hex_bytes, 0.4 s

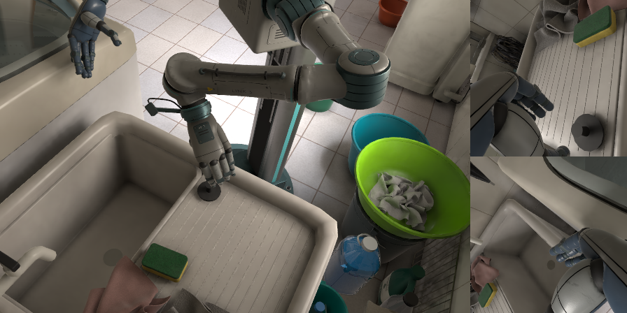R -251 553 704, 54 34 -77, -74 63 -23, 93, tips 15 -10 122, 21 103 119, 4 105 123, -13 105 119, -28 101 98. L 18 691 509, 24 97 9, -34 0 94, 50, tips 15 -15 122, 21 -80 123, 4 -80 123, -12 -80 120, -28 -82 106. Camera 1566, 8 78 62, 99 -11 0

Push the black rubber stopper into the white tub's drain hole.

8008008008008008000008008008008008008008008008008008008008008008008367FB8D88008008008918007C98007F58358007FF81C801800829800800828812
